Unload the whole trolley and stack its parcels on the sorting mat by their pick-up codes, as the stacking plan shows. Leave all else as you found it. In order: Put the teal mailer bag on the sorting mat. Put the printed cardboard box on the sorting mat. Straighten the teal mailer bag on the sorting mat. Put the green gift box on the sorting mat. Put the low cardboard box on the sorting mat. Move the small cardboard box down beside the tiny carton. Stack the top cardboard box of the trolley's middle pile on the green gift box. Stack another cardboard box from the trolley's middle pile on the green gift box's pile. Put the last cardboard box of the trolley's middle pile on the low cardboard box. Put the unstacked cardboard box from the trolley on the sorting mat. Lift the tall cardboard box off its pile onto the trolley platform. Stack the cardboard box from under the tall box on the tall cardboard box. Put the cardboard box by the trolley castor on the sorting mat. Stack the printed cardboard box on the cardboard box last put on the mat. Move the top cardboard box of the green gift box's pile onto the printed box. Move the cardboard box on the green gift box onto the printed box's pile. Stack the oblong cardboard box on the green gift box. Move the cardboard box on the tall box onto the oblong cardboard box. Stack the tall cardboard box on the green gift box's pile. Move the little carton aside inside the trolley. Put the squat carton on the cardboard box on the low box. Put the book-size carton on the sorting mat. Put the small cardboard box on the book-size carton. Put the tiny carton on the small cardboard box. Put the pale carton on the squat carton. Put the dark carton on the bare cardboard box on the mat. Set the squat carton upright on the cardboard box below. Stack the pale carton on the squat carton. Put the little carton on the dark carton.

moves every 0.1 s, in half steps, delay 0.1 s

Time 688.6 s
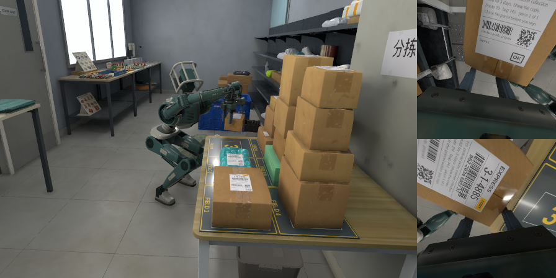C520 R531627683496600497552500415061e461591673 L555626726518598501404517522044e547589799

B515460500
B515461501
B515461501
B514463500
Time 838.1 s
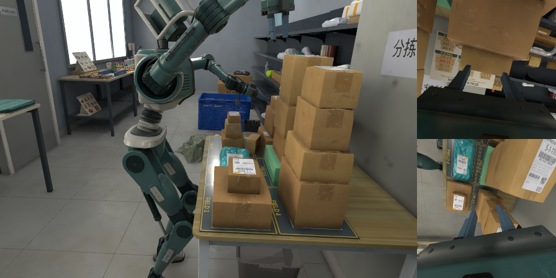C520 R563496511518598504589482542044e500482473 L581570623592539501497504600068e496528685

L489498490485478522500
L489504490483476525500
L489508490483476525500
L489508490483476525500
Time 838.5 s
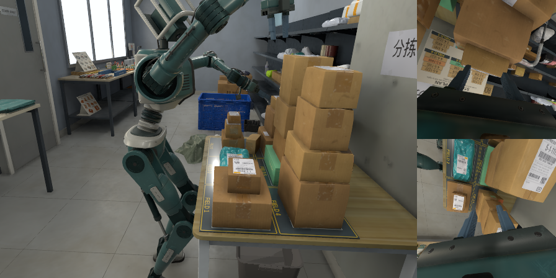C520 R563496511518598504589482542044e500482473 L578570621583555510479513597068e502524681

L487508489483476525500
L487508489483476525500
L486508489485476526500e521480479
L486506489485478526500
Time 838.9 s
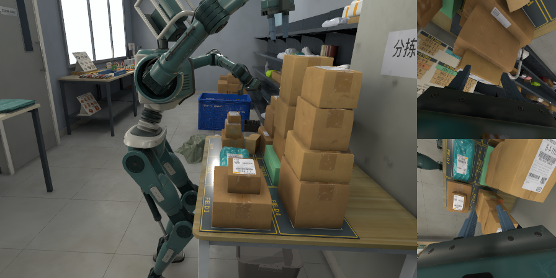C520 R563496511518598504589482542044e500482473 L575572619568571516459518589068e507521676

L488506488483478525500
L488506488483476525500
L486506489483476525500
L485506486483476525500
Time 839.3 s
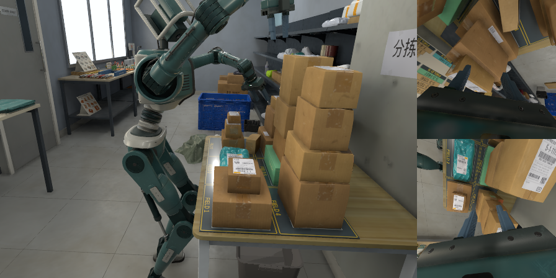C520 R563496511518598504589482542044e500482473 L573573616550585517441519578068e511519672

L485506486483476525500
L486506487483476525500
L486506487483478525500
L485506486485478526500
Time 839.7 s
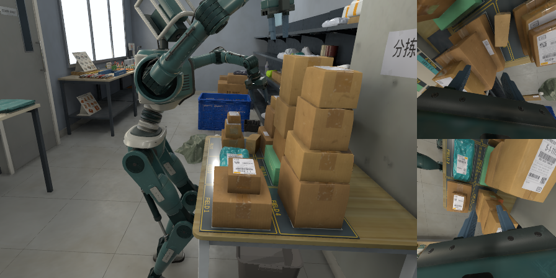C520 R563496511518598504589482542044e500482473 L569574613529595513424515564068e514520669

L485504484485476526500
L485506484484476523500
L486512487485480522500
L489522490489484519500
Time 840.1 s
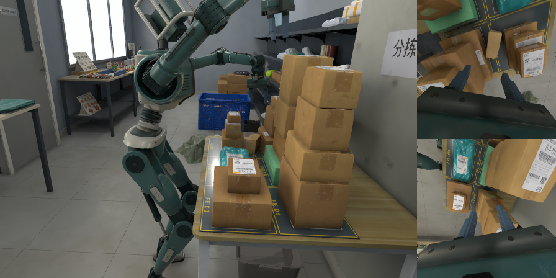C520 R563496511518598504589482542044e500482473 L566576610509599505413506548068e516522667

L493540492491488514500e506514496
L496554494494492508500
L498566499
L500574500
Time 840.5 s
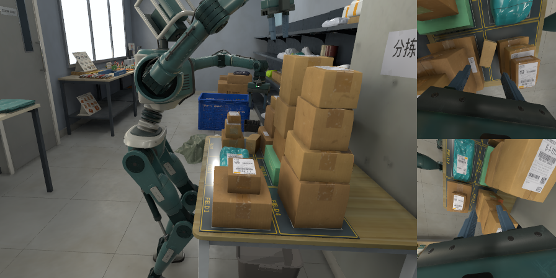C520 R563496511518598504589482542044e500482473 L565585608500600500409500541068e517526666

L498578499
L500576500
L500566500e505524494
L499560502e506518492
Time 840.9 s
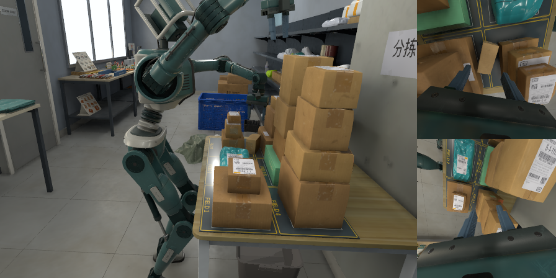C520 R563496511518598504589482542044e500482473 L565602608500600500409500541068e518533665

L499550502
L500542500
L500532500
L500524500
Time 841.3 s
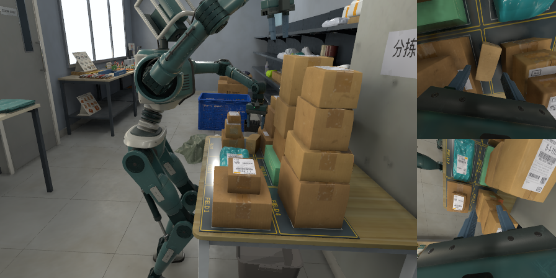C520 R563496511518598504589482542044e500482473 L565611608500600500409500541068e519536664

L500516500
L500510500
L500506500
hold
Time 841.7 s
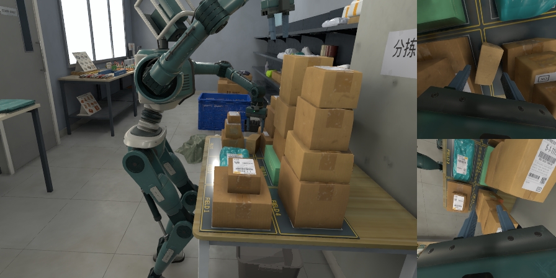C520 R563496511518598504589482542044e500482473 L565615608500600500409500541068e519538664

hold
hold
L498504499
L496508498
L495510497500502500500
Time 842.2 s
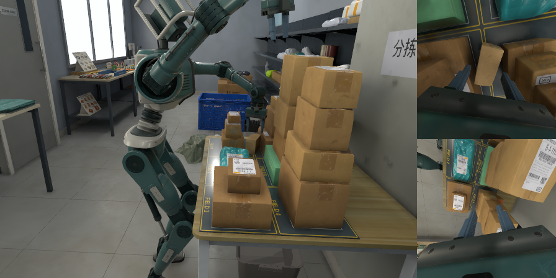C520 R563496511518598504589482542044e500482473 L564616608500600500409500541068e519538664

L495510497
L496512498
L496512498500502500500
L496510498
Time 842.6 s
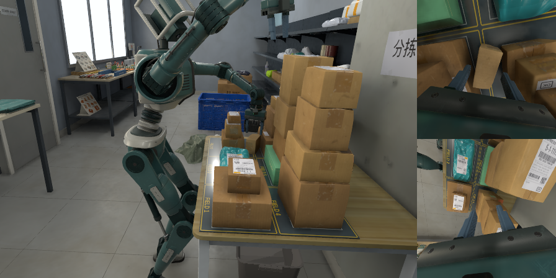C520 R563496511518598504589482542044e500482473 L563619607500600500409500542068e519540664

L498510499
L500512500
L500512500
L500512500
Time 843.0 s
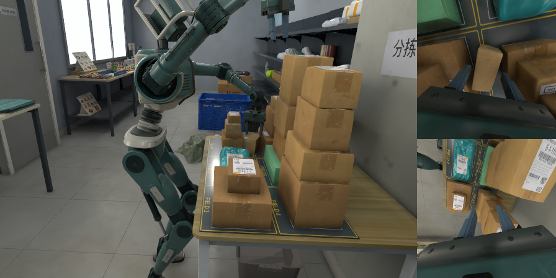C520 R563496511518598504589482542044e500482473 L563621607500600500409500542068e520541663

L500510500
L500510500
L500510500
L500512500
